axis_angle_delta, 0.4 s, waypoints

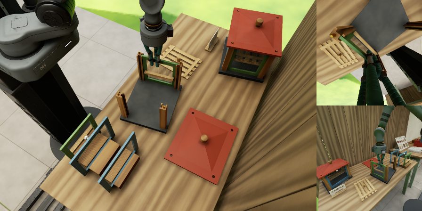R 425 293 929, 0 1 -100, 21 -98 -1, 13. Base. Camera 784 -266 1680, -27 43 -86, 86 51 -1

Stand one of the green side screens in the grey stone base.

position: 0.0 -0.1 0.1; gripper: 4.5
base: 0.0 -0.1 0.0
